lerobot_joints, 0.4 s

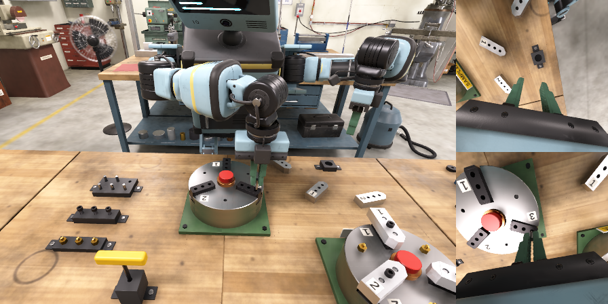R joints 128 -3 -91 55 98 -94 62, 584 37 123, -1 0 -100, 7 100 0, 7. L joints 132 71 -82 120 -76 105 -73, 411 345 171, 0 0 -100, -83 56 0, 34. Torso joints 377. Base. Camera 1016 -58 480, -84 5 -54, 5 100 2
{"right_j1.pos": 127.8, "right_j2.pos": -2.8, "right_j3.pos": -91.1, "right_j4.pos": 54.7, "right_j5.pos": 98.2, "right_j6.pos": -93.9, "right_j7.pos": 61.7, "right_grip.pos": 6, "left_j1.pos": 132.0, "left_j2.pos": 70.8, "left_j3.pos": -82.1, "left_j4.pos": 119.7, "left_j5.pos": -75.9, "left_j6.pos": 104.9, "left_j7.pos": -72.7, "left_grip.pos": 31, "t1.pos": 377.2, "forward.pos": 0.0, "left.pos": 0.0, "turn_left.pos": 0.0}

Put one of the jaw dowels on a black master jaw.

{"right_j1.pos": 126.5, "right_j2.pos": -2.5, "right_j3.pos": -91.4, "right_j4.pos": 55.4, "right_j5.pos": 97.3, "right_j6.pos": -92.9, "right_j7.pos": 61.7, "right_grip.pos": 0, "left_j1.pos": 132.0, "left_j2.pos": 70.8, "left_j3.pos": -82.1, "left_j4.pos": 119.7, "left_j5.pos": -75.9, "left_j6.pos": 104.9, "left_j7.pos": -72.7, "left_grip.pos": 31, "t1.pos": 377.2, "forward.pos": -0.1, "left.pos": 0.2, "turn_left.pos": 0.0}
